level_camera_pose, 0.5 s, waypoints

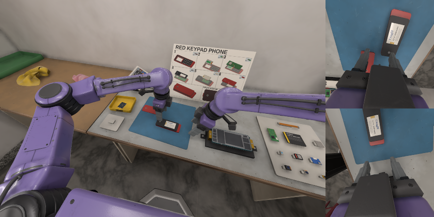R 143 451 289, -32 94 11, 34 1 94, 60. L -5 458 376, 0 100 0, -34 0 -94, 58. Base. Head 11 48. Camera 504, 0 75 67, 100 0 0
R536613322468594511534501594060 L499615344500600500466500406058 B500500500 E500500

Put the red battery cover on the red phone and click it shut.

L485618359500600500467500406058 E499500
